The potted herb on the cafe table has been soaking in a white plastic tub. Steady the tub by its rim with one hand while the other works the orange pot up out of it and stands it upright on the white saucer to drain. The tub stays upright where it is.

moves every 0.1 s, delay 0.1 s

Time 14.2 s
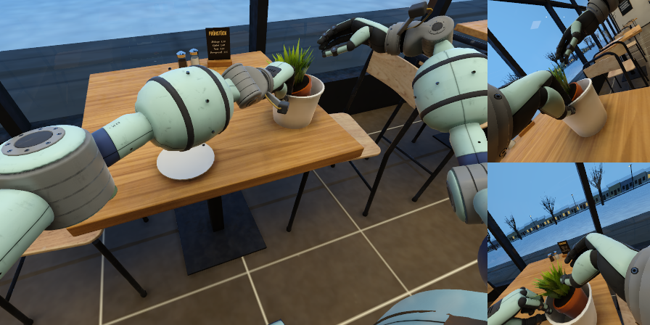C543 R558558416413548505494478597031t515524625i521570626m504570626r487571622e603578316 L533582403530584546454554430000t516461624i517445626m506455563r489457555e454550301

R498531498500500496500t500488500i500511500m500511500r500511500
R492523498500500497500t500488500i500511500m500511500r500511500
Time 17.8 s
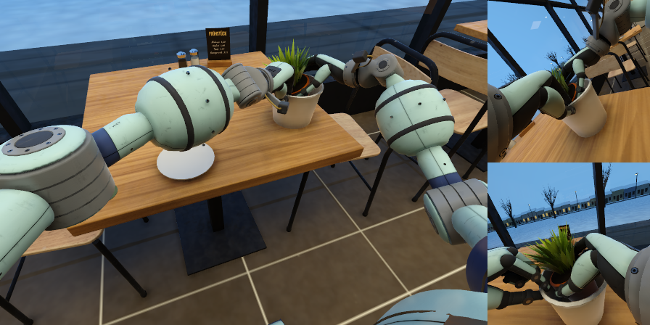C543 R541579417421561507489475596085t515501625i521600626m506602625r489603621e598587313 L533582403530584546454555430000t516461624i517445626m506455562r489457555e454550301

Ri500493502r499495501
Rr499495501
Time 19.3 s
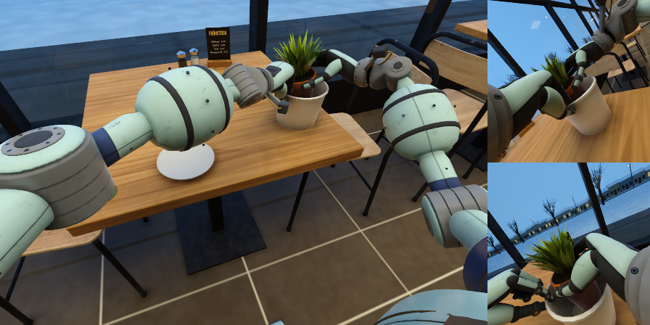C543 R545573416410543505495478597083t515501625i520598626m505601625r487603621e597589312 L533582403530584546454554430000t516461624i517446626m506455562r489457555e454550300

R501498498
R501498498501500501500t501521500m499497500
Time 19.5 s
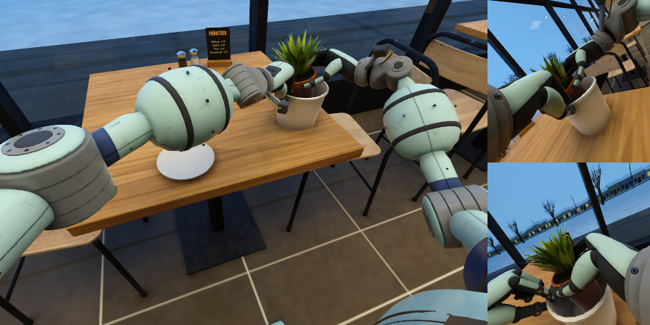C543 R545572416410543505495478597081t514502625i520598626m505597625r487603621e597589312 L533582403530584546454554430000t516461624i517446626m506455562r489457555e454550300

R501489498501500503500
R503476497500500506500
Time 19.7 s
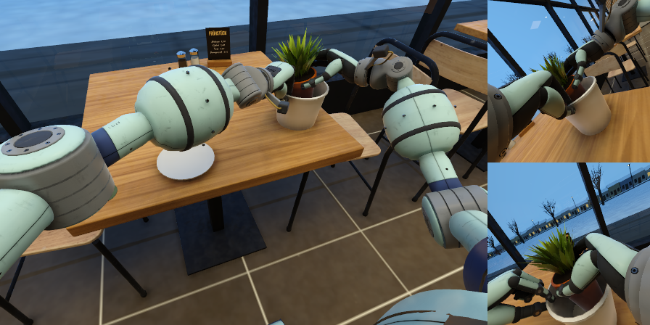C543 R545572416409542506495477597081t514502625i520598626m505597625r487604621e597589312 L533582403530584546454554430000t516461624i517446626m506455562r489457555e454550300

R504461497500501508500
R503452498499501507500
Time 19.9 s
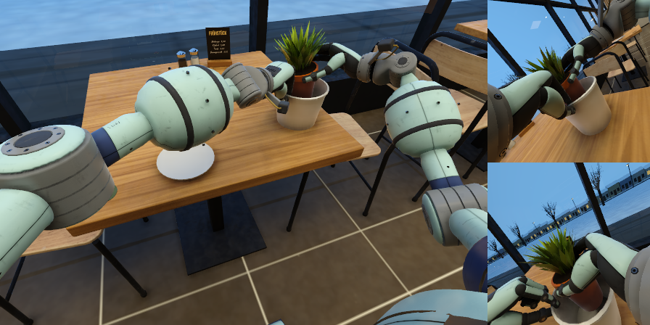C543 R546566416407537506497477597081t514502625i520599626m505597625r487604621e597588312 L533582403530584546454554430000t516461624i517446626m506455562r489457555e454550300

R503452499
R503460500500500502500
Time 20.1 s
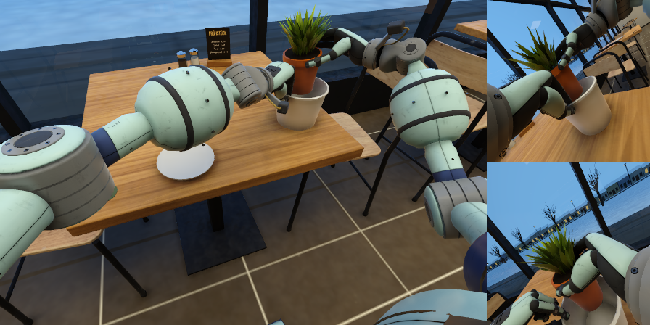C543 R546556416406533506498478598081t514503625i520599626m505597625r487604621e597586314 L533582403530584546454554430000t516461624i517446626m506455562r489457555e454550300

R503474500t501520500i501494502r502492502
R502488499
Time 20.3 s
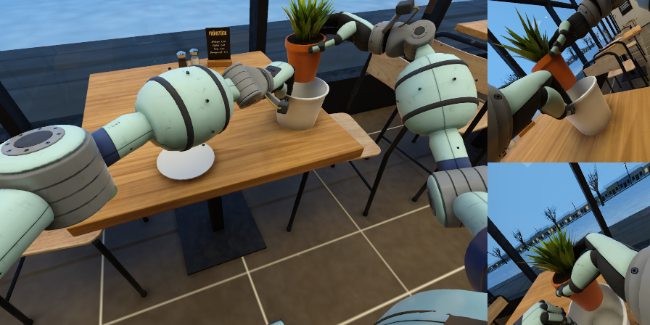C543 R547549416406532506498478598081t514503625i520599626m506597625r487604621e598582317 L533582403530584546454554430000t516461624i517446626m506455562r489457555e454550300

hold
hold
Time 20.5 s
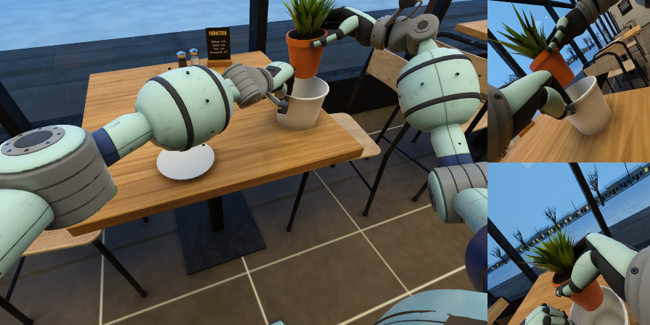C543 R547547416406533506498478598081t514503625i520600626m505597625r487604621e598580318 L533582403530584546454554430000t516461624i517446626m506455562r489457555e454550300

hold
Lt500497499i500504498
Lt500501500i500499500
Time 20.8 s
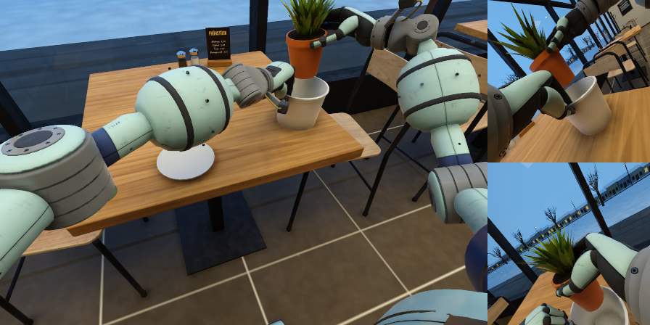C543 R547548416406532506498478598081t514502625i520599626m505597625r487604621e598580317 L533582403530584546454554430000t515461624i517446625m506455562r489457555e454550300

R501498497
Li500499500
Lt500501500i500499500
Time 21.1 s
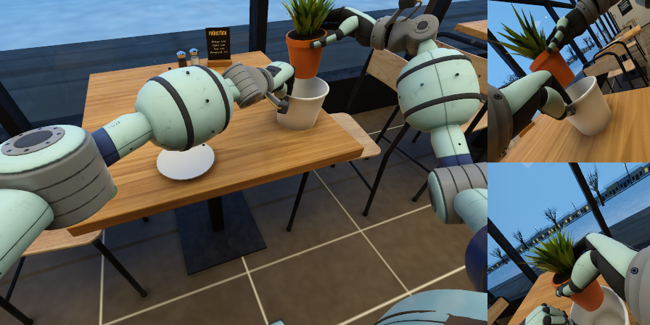C543 R547548416406532506498478598081t514502625i520599626m505597625r487604621e598581317 L533582403530584546454554430000t515462624i517444626m506455563r489457555e454550300

Lt500502500i500499500
Rt503520500m498498501r502493502 Lt500506500i499494500m500500501r500500501
Lm500501505r500501505
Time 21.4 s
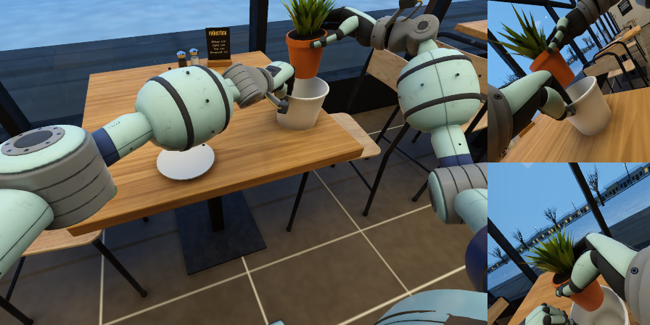C543 R547547416406532506498478598081t514502625i520599626m505597625r487604621e598581317 L533582403530584546454555430000t515463624i517444626m506455563r489457555e454550300

Lm500501504
Lm500501507r500501505
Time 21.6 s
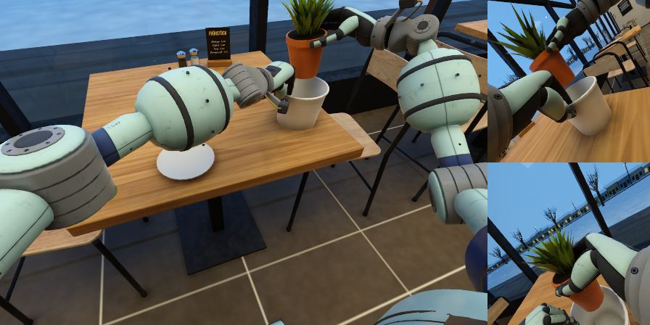C543 R547547416406532506498478598081t515503625i520599626m505597626r487604622e598581317 L533582403530584546454555430005t515467624i516439626m507456565r489458558e454550300

Rt501519500m498497500r502494501 Lm500500504r501501505
Lm500499504r501501505
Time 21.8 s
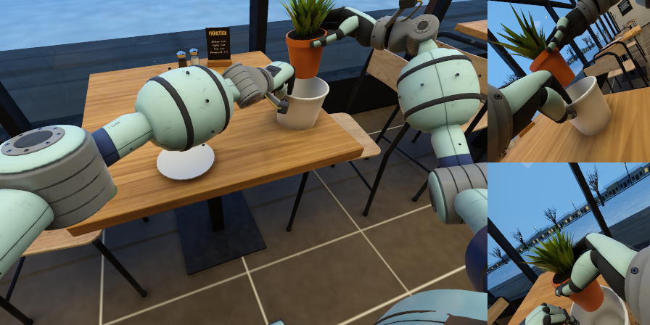C543 R547547416406532506498478598081t515503625i520599626m505597626r487604622e598581317 L533582403530584546454555430006t515468624i516438626m507456569r489458561e454550300

L499500492t500503500i499497500m500500502
L498499491t500504500m500500502r500501502
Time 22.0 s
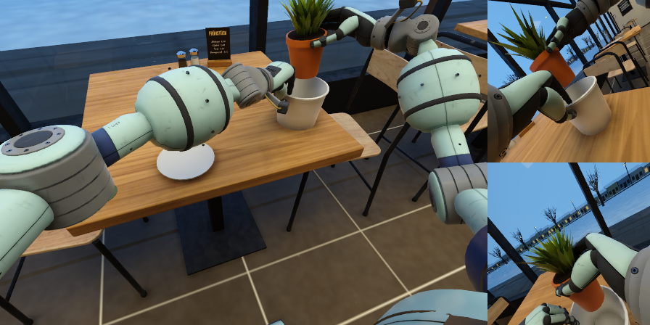C543 R547547416406532506498478598080t515503625i520599626m505597626r487604622e598581317 L533582403530584546454555430006t515468624i516438626m507456571r490459564e454550300

L498495490m500500502
L499490491m500500502
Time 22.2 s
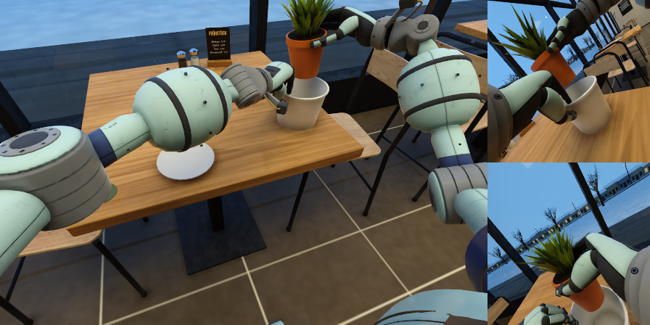C543 R547547416406532506498478598080t514503625i520599626m505597626r487604622e598581317 L532582402530584546454555430010t515471624i515436626m507456572r490460565e453550300

L498487489
L495486485
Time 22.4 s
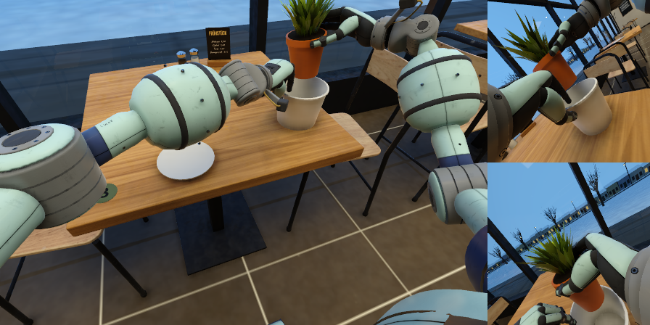C543 R547547416406532506498478598080t514503625i520599626m505597626r487604622e598581317 L532579402530584546454555430011t515472624i515435626m507456573r490460566e452549301

L487485478500499500500m500500501
L479484470500497500500t500499500e462501496
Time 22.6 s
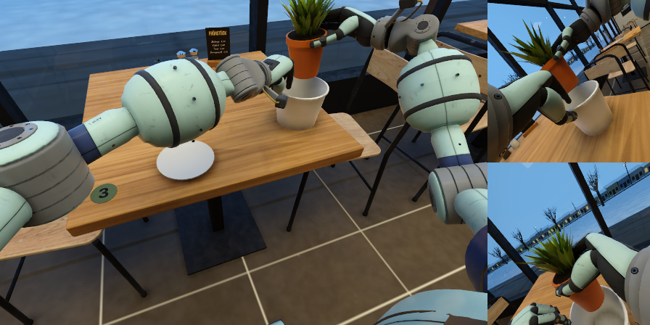C543 R547548416406532506498478598080t514503625i520599626m505597626r487604622e598581317 L531576399530584546454555430011t515472624i515435626m507456574r490460566e448549301

R493497493500499500500 L472484463500496500500t500503500i500497500e455499494
R481497486500498500500 L467484460500496500500t500506500i500493500e453498491
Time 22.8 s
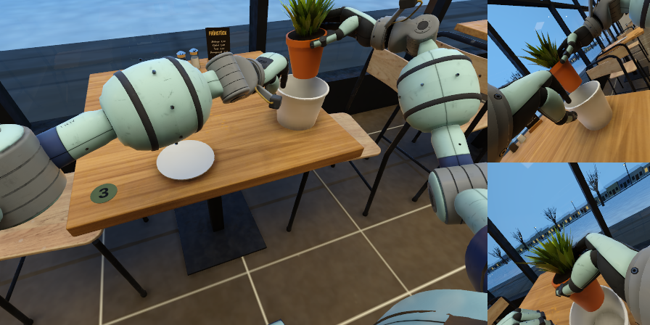C543 R547548416406532506498478598080t514503625i520599626m505597626r487604621e598581317 L525573393528583547457555429011t515472624i515435626m507456574r490460566e440549300

R469497478501497500500 L463485461499496500500t500510500i500490500
R460498472501495500500e491509499 L461487463499497500500t500511500i500489500
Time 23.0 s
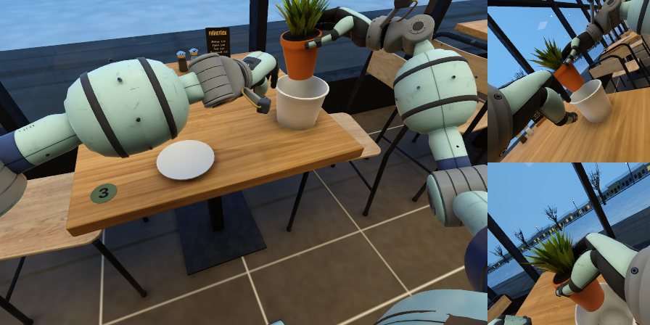C543 R542547413406533504497478598080t514503625i520599626m505597626r487604621e597582317 L518569385527583548459555428017t515476624i515431626m507456574r490460566e429549298

R456499468500494500500 L459489465499497500500t500512500i500489500
R455500468500494500500t501520499m498497499 L457490466499496500500t500510500i500491500
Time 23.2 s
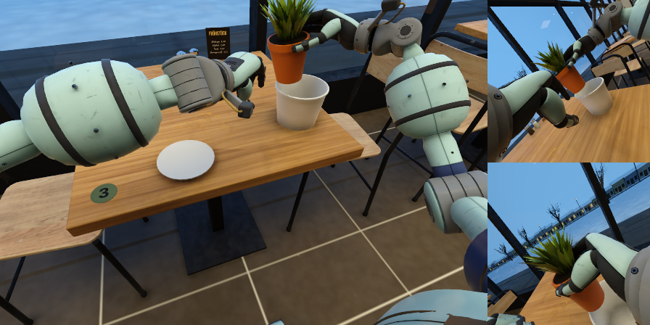C543 R532547407406533500493478597080t514503625i520599626m505597626r487604621e597584316 L509567378526583549461555427028t515482624i515423626m507456574r490460566e419549295

R454501468500495501500 L456490468499496500500e459498477
R453503467500495501500 L455491469500496501500e459496474
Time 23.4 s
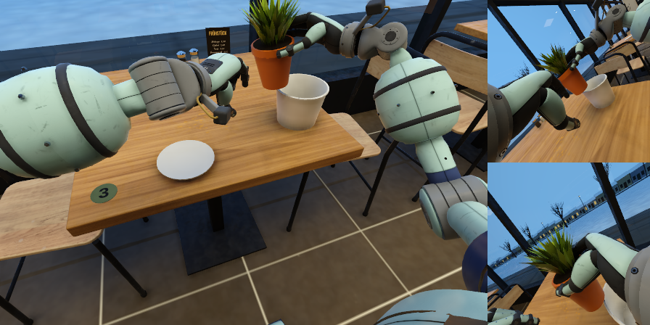C543 R523548401406533496489478597080t514503625i520599626m505597626r487604621e596586315 L500565371525583549463555425037t515489625i515418626m507456574r490460566e409549290

R454505467500494500500 L455492470500496500500e460496471
R454507468500494500500 L454493471499496500500
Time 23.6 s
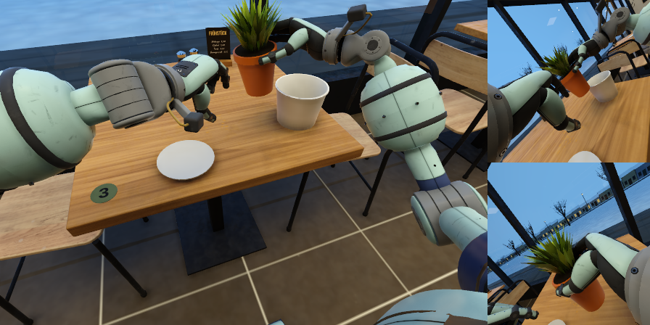C543 R512549394406533493485478596080t514503625i520599626m505597625r487605621e593589314 L490563365523583551465556425039t515490624i515416626m507456574r490460566e400548285

R454509468500494500500 L453493472499497500500
R455511468501494500500 L453494473499497500500
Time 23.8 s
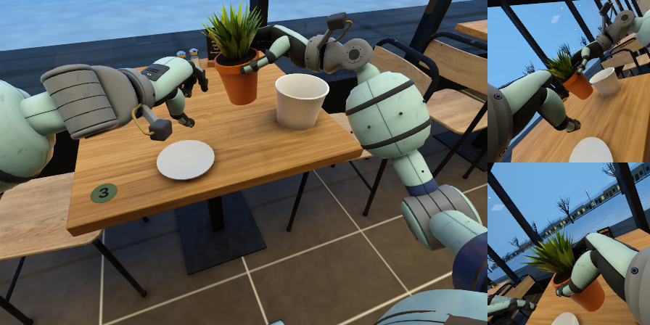C543 R503551388406533489481478596080t514503625i519599626m505597625r487605621e590592314 L480561359521583551468555423039t515490624i515416626m507456574r490460566e392547278

R456514469501494501500 L453495474499496500500
R457518470500495501500 L453495474500496500500e470494458
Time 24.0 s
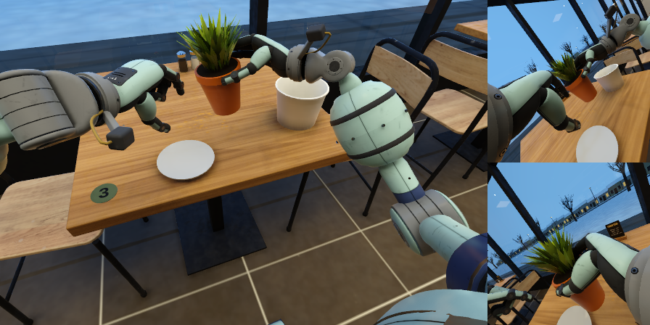C543 R493554381407533485477478595080t514503625i519599626m505597625r487605621e586594313 L470560354521583551470555422039t515490624i515416626m507456574r490460566e384547270

R460523472500497500500 L452495475500496501500
R464525474 L451495475499496500500
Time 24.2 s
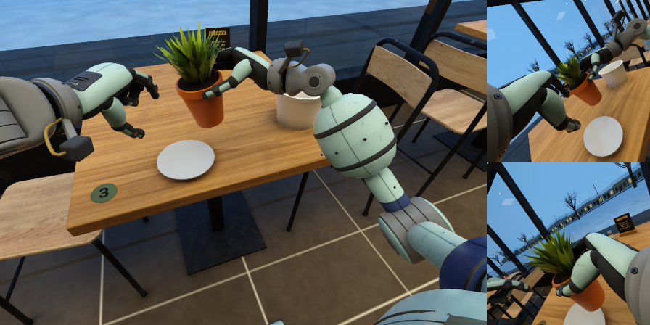C543 R484558375407532482474478594080t514503625i519599626m505597625r487605621e582598312 L459559349519583552472555422039t515490624i515416626m507456574r490460566e377546261

R472527478 L453496477499496500500
R480527483 L455497478500496500500
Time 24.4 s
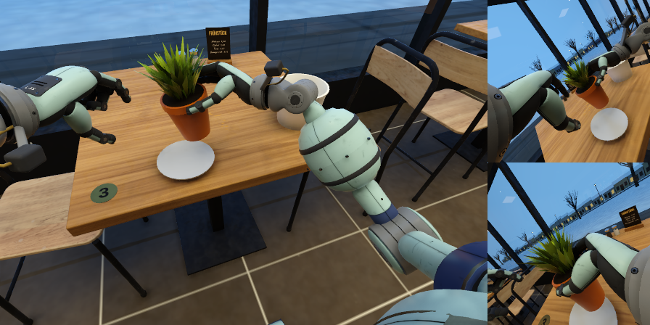C543 R476564370407533481473478594080t514503625i519599626m505597625r487605621e577602309 L449559344517584552474555421039t515490624i515416626m507456574r490460566e371544250

R488525489 L460497481500497500500
R494522494 L465497483500497500500
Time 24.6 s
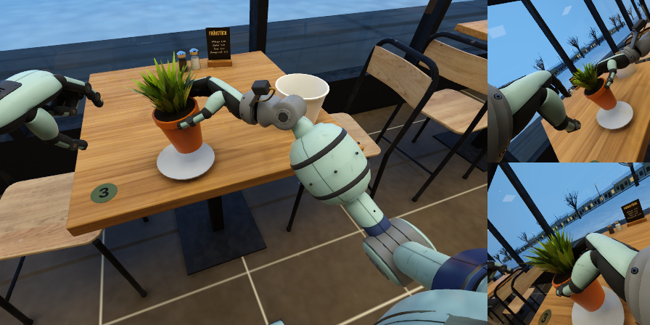C543 R472570368407533482473478594080t514503625i519599626m505597625r487605621e575606306 L439558340516583553476555420039t515490624i515416626m507456574r490460566e367543240

R498515497 L472498486
L477499488500498500500
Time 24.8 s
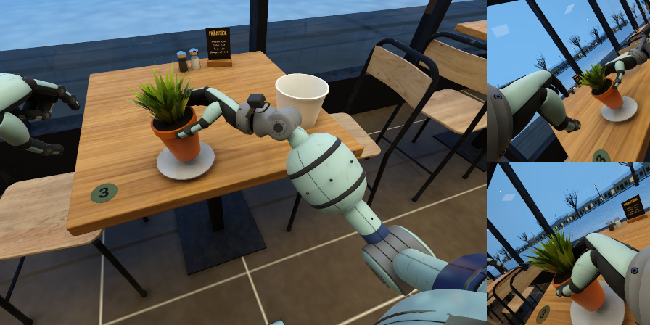C543 R471575367407533482473478594080t514503625i519599626m505597625r487605621e575608303 L432558337515583553478555420039t515490624i515416626m507456574r490460566e365542231

L485499492e499496491
L494499496
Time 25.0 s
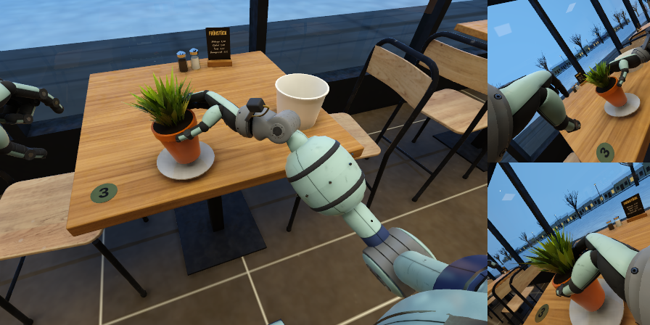C543 R471576367407533481473478594080t514503625i519599626m505597625r487605621e575608302 L427558335514583553479555419039t515490624i515416626m507456574r490460566e364542225

hold
Rt503520500
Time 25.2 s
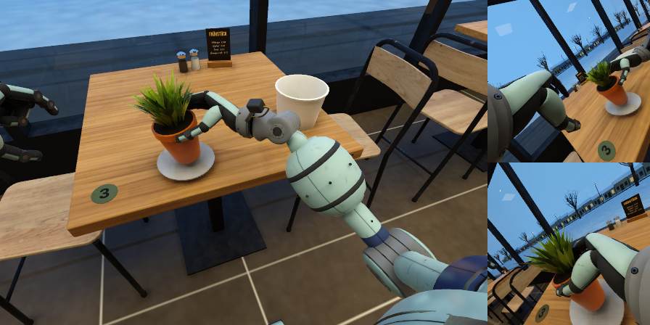C543 R471576367407533482473478594080t514503625i519599626m505597625r487605621e575608302 L426558335514583553479555419039t515490624i515416626m507456574r490460566e364541223

hold
hold
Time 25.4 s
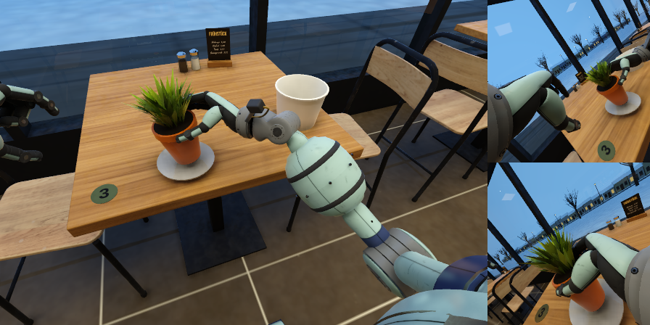C543 R471577367407533481473478594080t514503625i519599626m505597625r487605621e575608302 L427558335514583553479555419039t515490624i515416626m507456574r490460566e364541223

hold
R500497498 L501498499
hold
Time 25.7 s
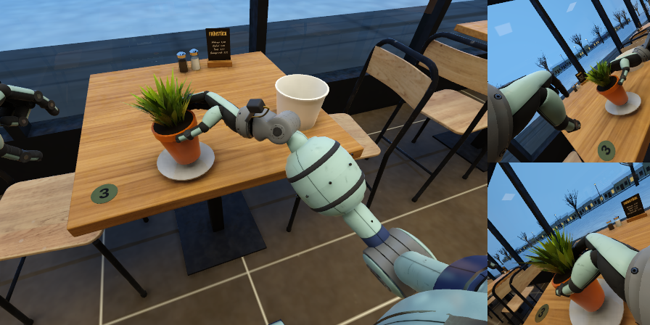C543 R471576367407533481473478594080t515503625i519599626m505597625r487605621e575608302 L427558335514583553479555419039t515490624i515416626m507456574r490460566e364541223

L501499499
hold
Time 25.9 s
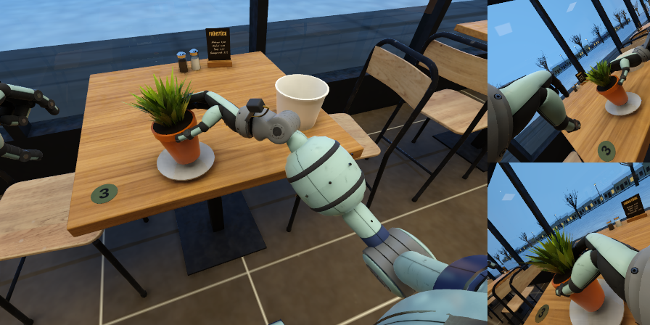C543 R471576367407533482473478594080t515503625i519599626m505597625r487605621e575608302 L427558335514583553479555419039t515490624i515416626m507456574r490460566e364541223

Rt501520499
R501499498
R500504496
R500508495
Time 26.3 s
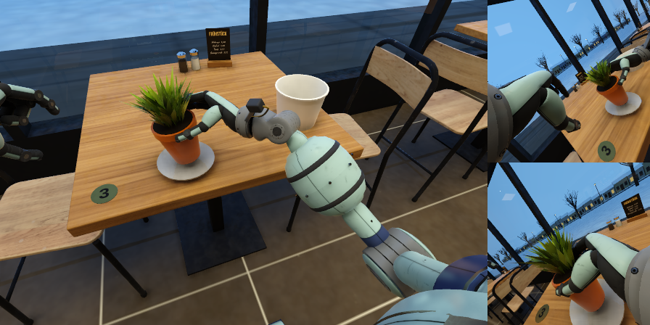C543 R471576367407533481473478594080t515503625i519599626m505597625r487605621e575608302 L427558335514583553479555419039t515490624i515416626m507456574r490460566e364541223

R500509496500500501500
R503507498499500504500
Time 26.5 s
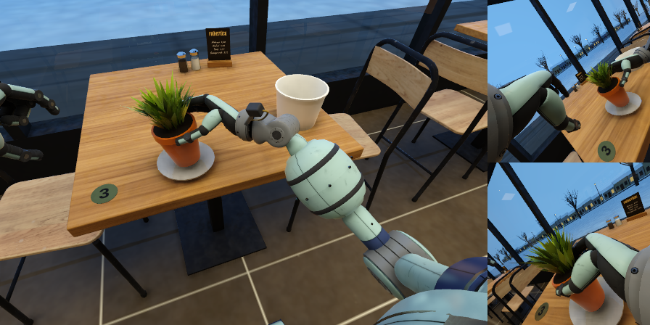C543 R471578366407533481473478594080t515503625i519600626m505597625r487605621e575609301 L427558335514583553479555419039t515490624i515416626m507456574r490460566e364541223

R509508500498500510500
R514507502497500514500
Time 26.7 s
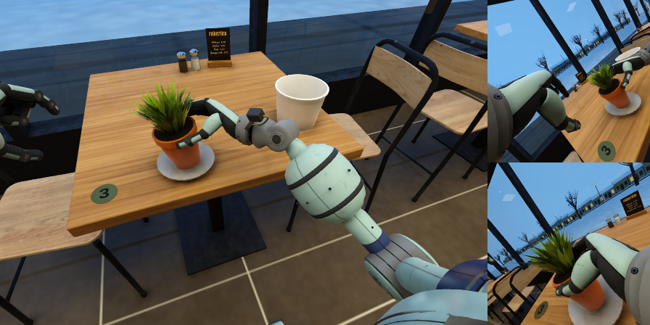C543 R471580366407530481474478594080t515503625i519600626m505597625r487605621e575610299 L427558335514583553479555419039t515490624i515416626m507456574r490460566e364541223

R511505501497500510500
Rt500519500r503493501
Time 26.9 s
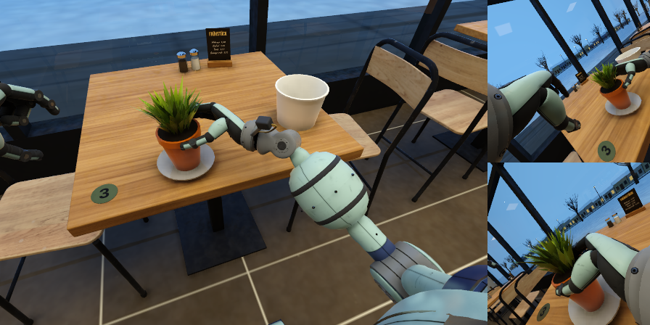C543 R474582367404520480476477594080t515504625i519600626m505597625r487605621e578611296 L427558335514583553479555419039t515490624i515416626m507456574r490460566e364541223

R500500499
hold
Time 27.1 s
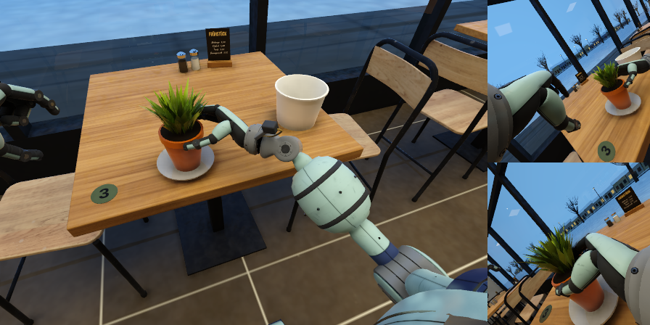C543 R475582367403517480477477595080t515503625i520600626m505597625r488605621e578612295 L427558335514583553479555419039t515490624i515416626m507456574r490460566e364541224

Rt499514500i501496501m498498500r501495501 L501499499
Rt500504500i500499500m499499500r500499500
